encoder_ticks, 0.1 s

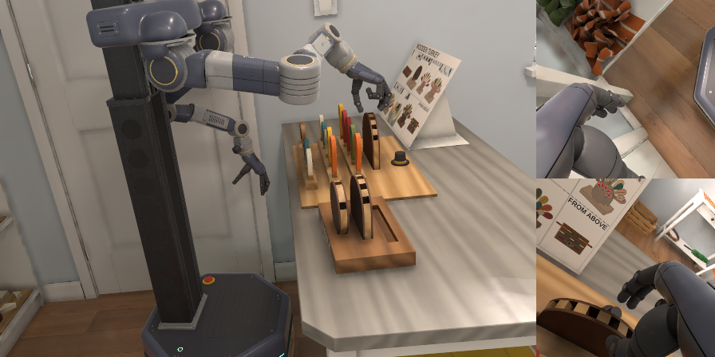R joints 5 82 -81 82 45 -83 69, 545 71 933, 3 0 -100, 99 13 3, 41, tips 15 19 124, 23 75 126, 6 75 126, -10 40 66, -21 39 59. L joints -5 -44 36 94 38 -50 -44, 92 360 562, -42 0 -91, -91 0 42, 96, tips 15 12 123, 21 -106 124, 4 -106 125, -13 -107 122, -28 -104 102. Torso joints 520. Base. Camera 469 -1275 1310, -17 90 -40, 99 13 -11
2102,2982,1121,2983,2555,1108,2831,41,15,19,124,23,75,126,6,75,126,-10,40,66,-21,39,59,1991,1545,2458,3119,2483,1479,1551,96,15,12,123,21,-106,124,4,-106,125,-13,-107,122,-28,-104,102,520,0,0,2048

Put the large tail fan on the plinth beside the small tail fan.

2101,2969,1113,2979,2542,1115,2839,33,15,23,124,23,70,125,6,69,126,-10,40,66,-21,39,59,1991,1545,2458,3119,2483,1479,1551,96,15,12,123,21,-106,124,4,-106,125,-13,-107,122,-28,-104,102,520,0,0,2048
